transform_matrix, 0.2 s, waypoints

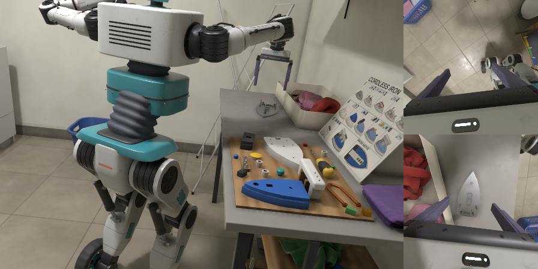R 616 -277 134, -1 1 -100, -19 98 1, 128. L 300 356 212, 0 0 -100, 0 -100 0, 128. Base. Camera -909 -706 451, 84 42 -36, 48 -87 10
right matrix: -0.983 -0.186 -0.013 0.616 -0.186 0.983 0.005 -0.277 0.012 0.008 -1.000 0.134; gripper: 0.128
left matrix: 1.000 0.000 0.001 0.300 0.000 -1.000 0.001 0.356 0.001 -0.001 -1.000 0.212; gripper: 0.128
base: 0.000 0.000 0.000

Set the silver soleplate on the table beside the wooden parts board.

right matrix: -0.982 -0.186 0.000 0.635 -0.186 0.982 0.001 -0.278 0.000 0.001 -1.000 0.105
left matrix: 1.000 0.000 0.000 0.300 0.000 -1.000 0.000 0.356 0.000 0.000 -1.000 0.212
